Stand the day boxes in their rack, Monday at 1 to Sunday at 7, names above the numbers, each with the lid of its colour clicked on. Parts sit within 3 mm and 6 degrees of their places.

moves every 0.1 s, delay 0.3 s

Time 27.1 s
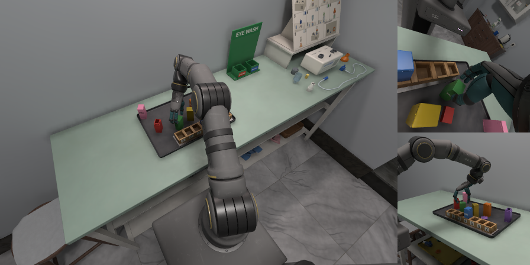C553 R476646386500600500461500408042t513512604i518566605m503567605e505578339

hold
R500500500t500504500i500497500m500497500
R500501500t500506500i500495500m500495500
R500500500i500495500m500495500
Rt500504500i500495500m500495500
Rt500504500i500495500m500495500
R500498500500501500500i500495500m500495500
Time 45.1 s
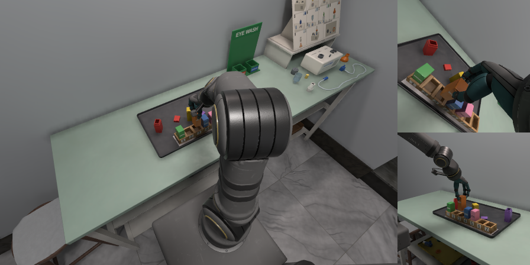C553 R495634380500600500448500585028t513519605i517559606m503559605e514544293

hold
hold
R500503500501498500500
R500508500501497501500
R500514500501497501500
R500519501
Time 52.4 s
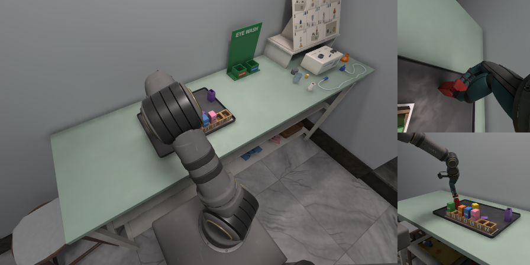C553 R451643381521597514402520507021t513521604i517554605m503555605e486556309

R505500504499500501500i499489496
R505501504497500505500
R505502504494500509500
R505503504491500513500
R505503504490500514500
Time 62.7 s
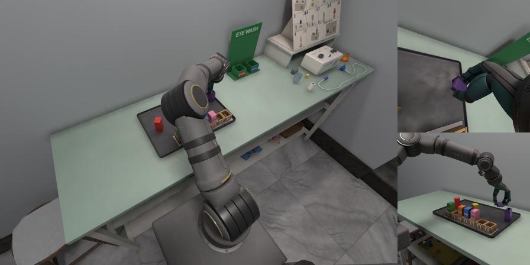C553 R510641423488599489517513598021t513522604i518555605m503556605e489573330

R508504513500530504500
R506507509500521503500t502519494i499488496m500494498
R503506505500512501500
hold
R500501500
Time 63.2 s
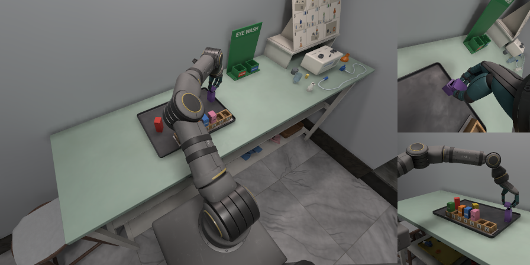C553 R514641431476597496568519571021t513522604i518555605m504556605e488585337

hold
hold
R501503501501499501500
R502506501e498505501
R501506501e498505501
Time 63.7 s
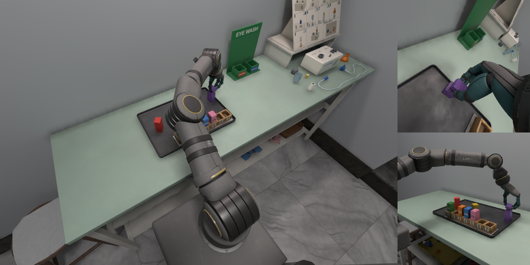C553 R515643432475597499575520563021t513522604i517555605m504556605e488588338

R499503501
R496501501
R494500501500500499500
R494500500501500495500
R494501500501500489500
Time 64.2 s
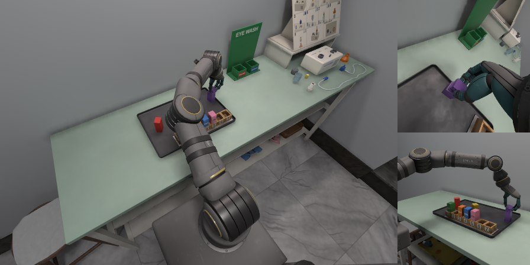C553 R515645432474597500574520564021t513522604i517555605m504556605e488589338

R494503500501500485500
R495504500500500483500
R496505500500500485500
R498505500500500488500
hold
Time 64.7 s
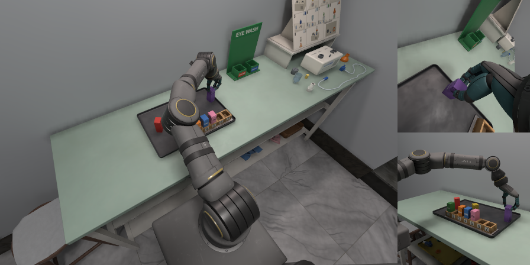C553 R513645433484599500576512564021t513522604i517555605m504556605e484592337

R500501500500500496500
hold
hold
R501501500
hold
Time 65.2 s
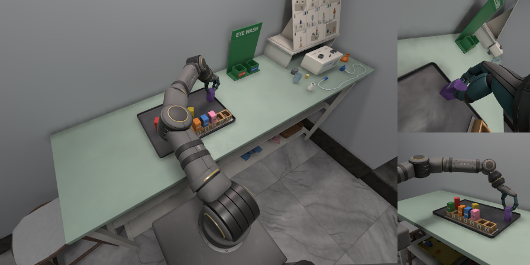C553 R512647433500600501577500564021t513522604i517555605m504556605e480596336

R501504500
R501506500
R501508500
R501509500
R500509500
R500508500
R500503500
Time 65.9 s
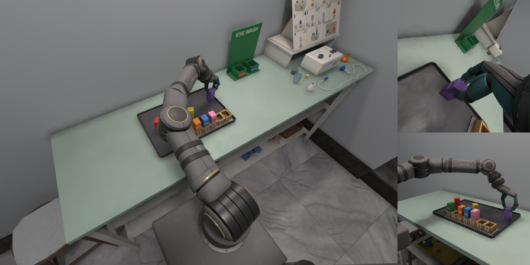C553 R512647433500600501577499564021t513522604i517555605m504555605e480597336

R501496500t501519494i500487496
R501489500
R501482500
R500479500
R500481500
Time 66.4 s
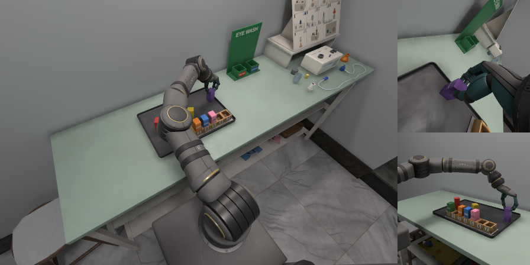C553 R512647433500600501577499564021t513522604i518555605m504556605e480596336

R500487500
hold
hold
hold
hold
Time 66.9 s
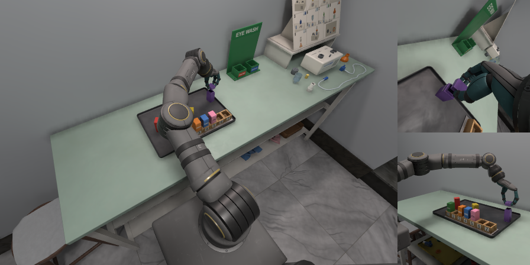C553 R512640432500600500577500564021t513522604i518555605m504556605e481593336

R505507501499501515500
R509514501499502526500
R510516501499502526500
R506512500
R500507500
R498503500
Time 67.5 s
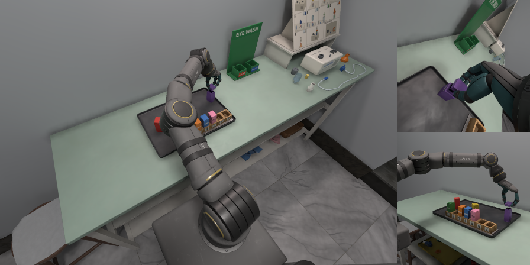C553 R513642433487599500577510563021t513522604i518555605m504556605e485591337

R496501500
R495500500500500499500
R494500500501500495500e490508498
R494501500501500489500
R494503500501500485500
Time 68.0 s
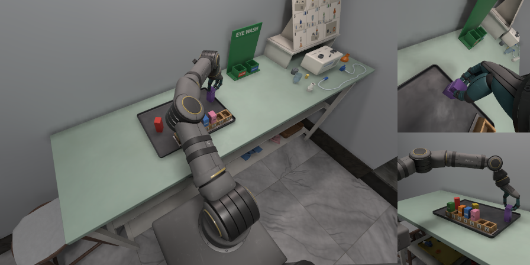C553 R514645433475597499575520563021t513522604i518555605m504556605e488589338

R495504500500500483500
R497505500500500485500
R498505500500500488500t503519494i499488496
hold
hold
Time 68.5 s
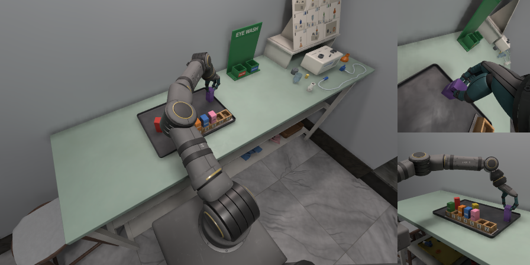C553 R512646433489599500577508563021t513522604i518555605m504556605e483594337

R500501500500500499500
hold
hold
R501505500
R501508500
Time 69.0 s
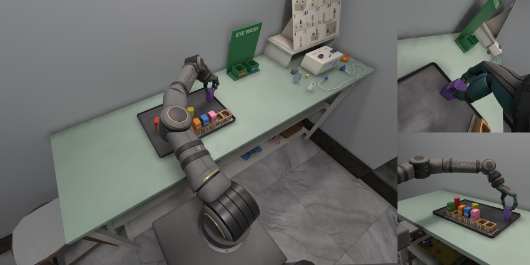C553 R511647433500600500578500563021t513522604i517555605m504556605e480597336

R501510500
R501511500
R500511500
R500510500
R500503500
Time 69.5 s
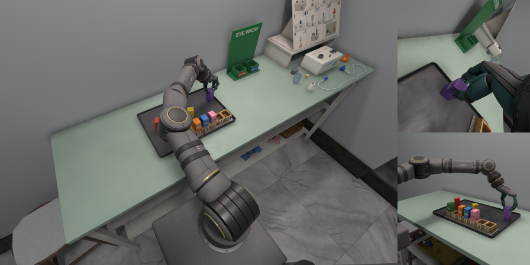C553 R512647433501600501578499563021t513522604i517555605m504555605e480598337

R501496500
R501488501
R501481501
R501478500
R500480500
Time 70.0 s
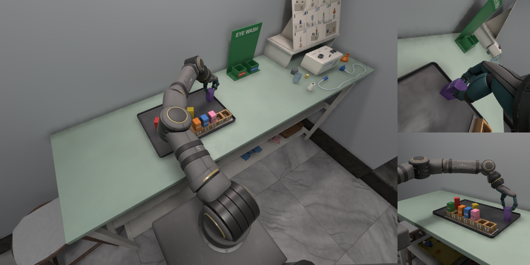C553 R511647433501600501578499563021t514522604i517555605m504555605e480597336

R500488500
hold
R500498500t501520494
hold
hold
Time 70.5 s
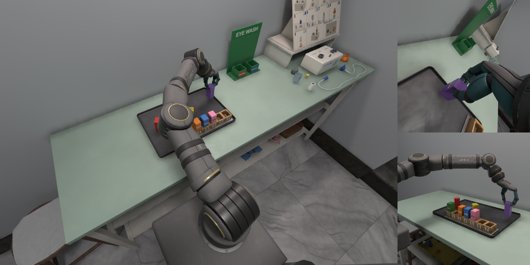C553 R512640433501600500578499563021t514522604i517555605m504556605e481594336

hold
R500508499501500500500
R500516499
R500521499501500499500
R501519500
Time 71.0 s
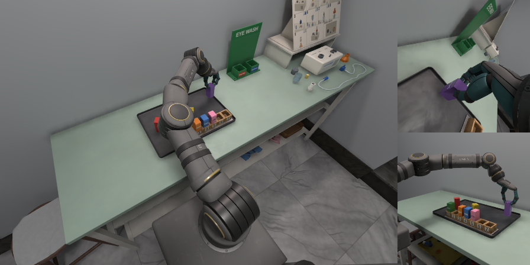C553 R512640433500600500578499563021t513522604i517555605m504556605e481594336

R501513500
hold
hold
hold
Rt501514496i500491498m500495498
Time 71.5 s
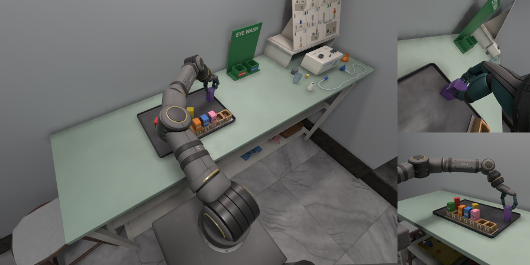C553 R512647433501600502578498563021t513522604i517555605m504556605e480597336

Rt500505499i500497499m500498499
Rt500499500i500501500m500501500
Rt500499500i500501500m500501500
Rt500499500i500502500m500502500
Rt500498500i500502500m500503500
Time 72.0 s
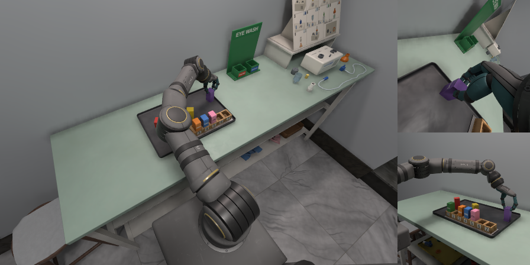C553 R512647433501600502578498563022t513521604i517556605m503556605e480597336

Rt500494500i500506500m500506500
Rt500495500
hold
Rt500499500
R500498500
R499491499500498501500
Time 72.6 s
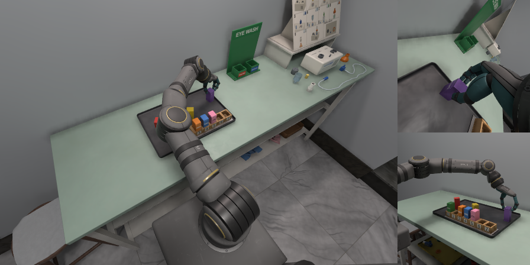C553 R512647433501600502578498563035t513515604i517563605m503563605e480597336

R496483497500495501500
R490480491500488500500
R483482485500480500500e481475476
R476488479500471500500
R471494474500464500500
R468499472500461500500
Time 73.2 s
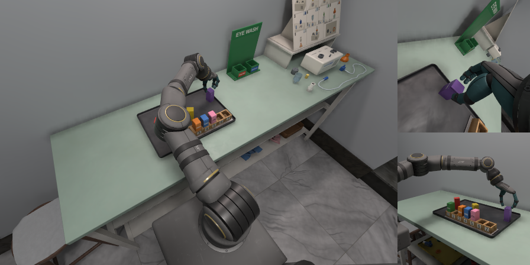C553 R510643432501600502574498567036t513515604i517563605m503563605e478593334

R466500470499459499500
R466500470499459499500
R466500471499459500500
R466500471499459500500e537460486
R466499471499458500500e537468490
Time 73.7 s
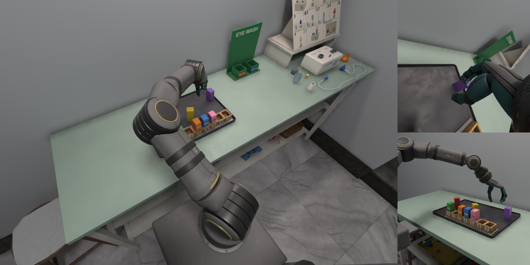C553 R498640421500600502533498594036t513515604i517563605m503564605e475575321

R466499471500458500500e533476492
R466498472500458500500
R467499472500459500500
R466499472499458500500
R466500471499458500500
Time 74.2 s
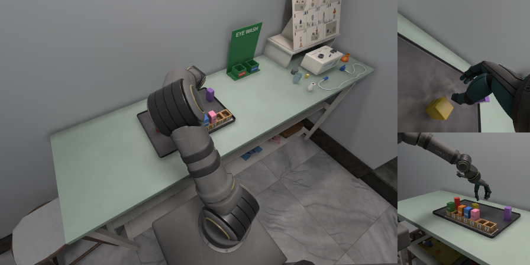C553 R483640408500600501472499596036t513515604i517563605m503564605e489558314

R466500472499458500500
R467500471499459500500
R467500472499459500500
R469500473499461500500
R472500476499465500500
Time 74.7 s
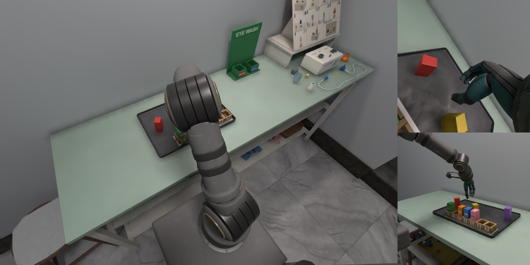C553 R468640396500600501422499563036t513515604i517563605m503564605e495555313

R478500481499473500500
R485500487499481500500
hold
hold
R500500500500499500500
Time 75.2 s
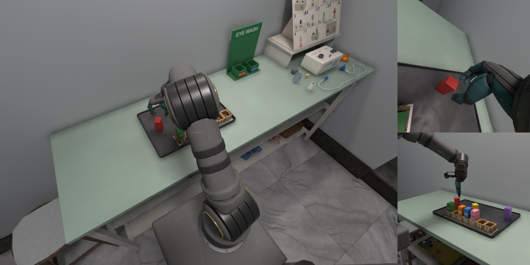C553 R455640385500600501401500513036t513515604i517563605m503564605e494557316

hold
hold
R499509500500501500500e494503501
R498518500499502500500
R498522500
R499520500500502500500
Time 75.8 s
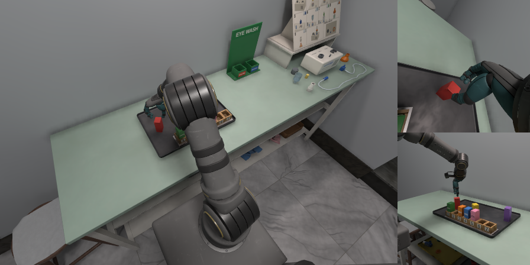C553 R453640383500600500400500504036t513515604i517563605m503564605e494557317

R500513500
hold
hold
hold
hold
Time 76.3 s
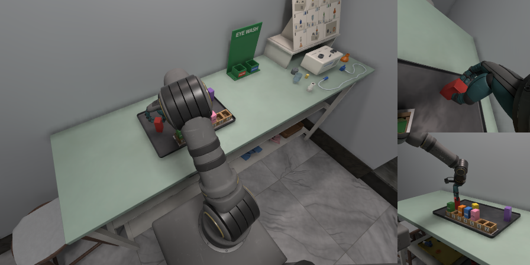C553 R453647383500600500400500506036t513515604i517563605m503564605e491560319

Rt500505500i500495500m500495500
R501501500
R501500500t500505500i500495500m500495500
Rt500504500i500495500m500495500
Rt500504500i500495500m500495500
R501499501t500499500i500498500m500498500
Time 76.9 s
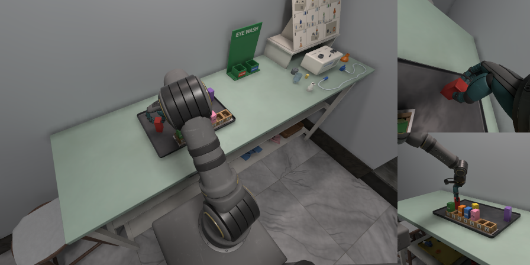C553 R453648383500600500400500507028t513519604i517559605m503559605e491560319

R504491502500503500500t500505499i500498499
R509480503500508500500t501511497i500495498m500499498
R519461504500518500500t501515496i500493497m500497498
R528447506500527500500t501513497i500493498
R537444508500535500500i500491498m500495499
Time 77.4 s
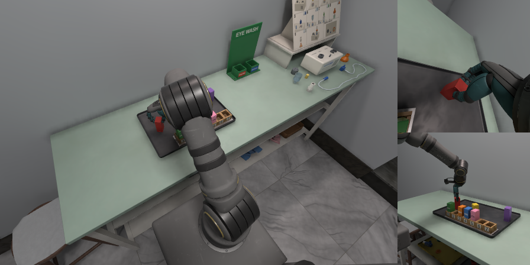C553 R454647383500600500400500508024t513520604i517556605m503556605e492560318

R541451510500538500500
R543468511500540500500
R543483511500541500500
R543494511499542500500
R543498511500542500500
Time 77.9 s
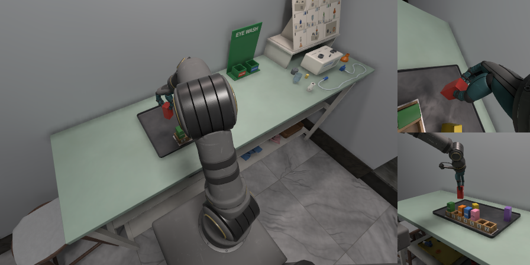C553 R467627386500600500413500550022t513522604i518556605m503556605e500550306

R544500511500542500500
R544500511500542500500
R543501511500542500500e492500493
R543501511500542499500e481502497
R543500511500541499500e470506500
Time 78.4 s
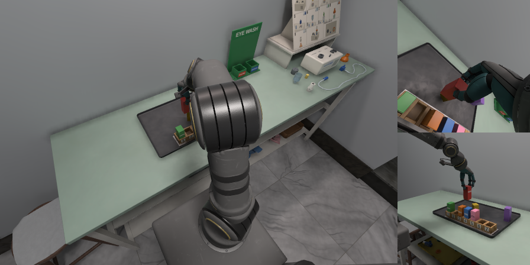C553 R485624391500600500458500591022t513522604i518555605m503556605e506546297

R544499511500542499500
R544499511500542499500
R543499511500542499500
R543503511500542499500
R543509511500541499500
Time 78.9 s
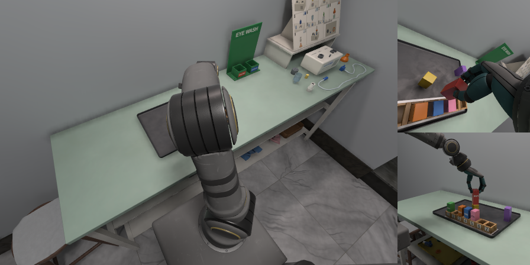C553 R504624395499600499519501598022t513522604i518555605m503556605e499547296

R541522511500539499500
R537533510500536499500
R529534507500528499500
R520528505500519499500
R511516502500510500500
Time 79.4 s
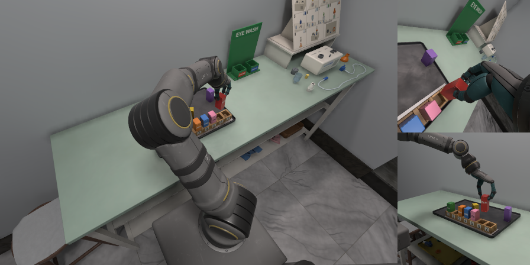C553 R522628399499600500571501570022t513522604i518555605m503556605e481558306

hold
hold
hold
R500503501501499499500
R500507501
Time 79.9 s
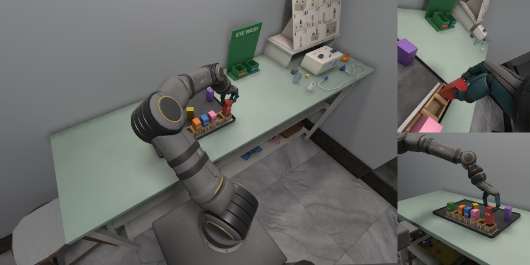C553 R529637401499600500585501552022t513522604i518555605m503556605e477568316

R500514501
R500518501
R500518501500499500500
R500515500
R501509500
hold
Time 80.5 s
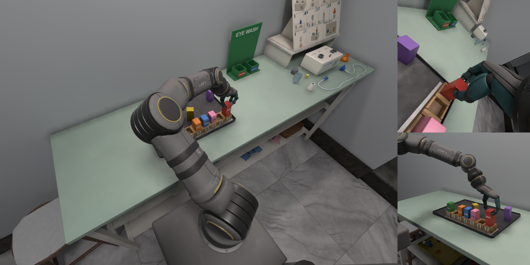C553 R529641401500600500585500553022t513522604i518555605m503556605e476570317

hold
R500500500
hold
Rt501510498i499494499m500497499
R500501500t500503500i500498500m500499500
Rt500499500i500501500m500501500
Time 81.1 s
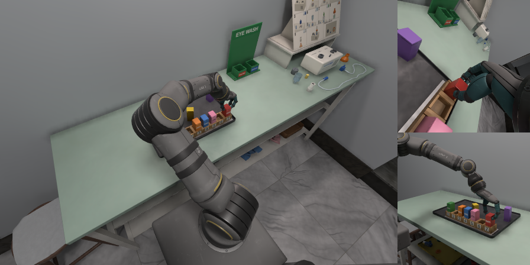C553 R529645401500600500584500554022t513522604i518555605m503556605e476571318

R500502501t500499500m500501500
Rt500498500i500502500m500502500
R500500501t500498500i500502500m500503500
R500496500t500494500i500506500m500506500
R500488500t500493500i500508500m500508500
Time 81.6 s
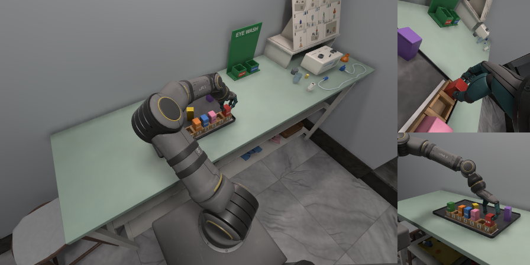C553 R529646401500600500584500554025t513520605i518557605m503557605e476571318

R499481500500501500500i500507500
R492480500500503500500
R483483499500507500500
R465490499500513500500
R451495498500518500500
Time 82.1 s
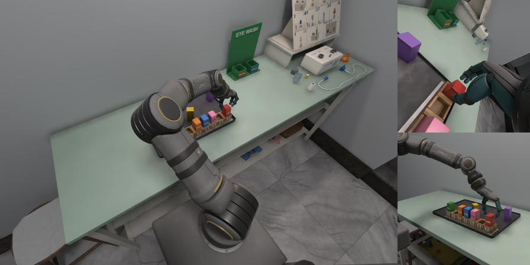C553 R528642401500600500585500553040t512513605i518565605m503566605e476570318

R437499498500523500500
R432500498499525500500
R432501498499525500500
R438501498499523500500
R452504498500518501500
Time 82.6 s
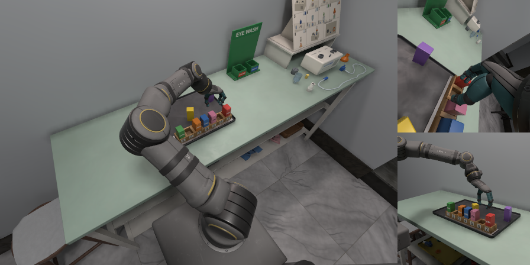C553 R511638400500600501595499532042t512512605i518566605m503566605e469576314

R467506498500512501500
R483506499499507501500
hold
hold
hold
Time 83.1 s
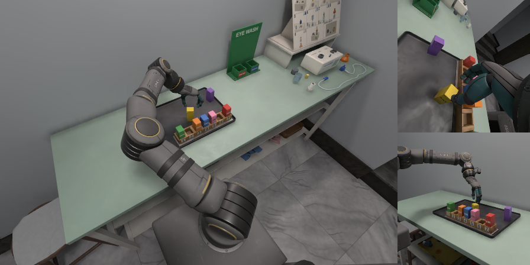C553 R489640399501600501600499505042t512512605i518566605m503566605e465586316

hold
R501508501500499501500e497506499
R501516502e497509500
R500521501
R500519501
R501512500
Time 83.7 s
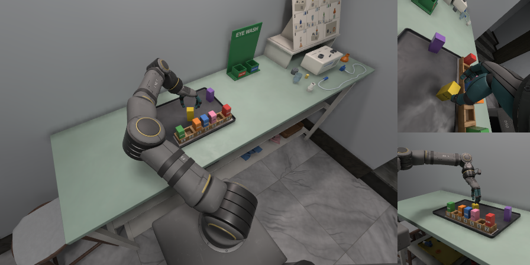C553 R488642399500600500600500504042t512512605i518566605m503566605e465588318

R501506500
hold
hold
hold
R500500501t500506500i500495500m500495500
